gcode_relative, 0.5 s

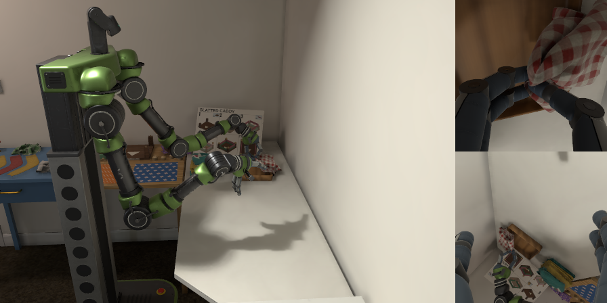R 590 -58 222, 38 51 -77, -77 -29 -57, 126, tips 0 -75 145, 12 74 147, -12 74 146. L 674 457 94, 24 -5 -97, 95 -21 24, 0, tips 0 6 142, 12 -6 144, -12 -7 144. Base. Camera 427 -1431 914, 5 92 -38, 100 -5 0

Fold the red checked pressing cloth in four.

T1 G91 G1 X0.0 Y0.0 Z0.0 A0.0 B0.0 C0.0 S125.6
T2 G91 G1 X-22.8 Y1.6 Z-16.0 A0.2 B1.4 C-0.3 S0.0
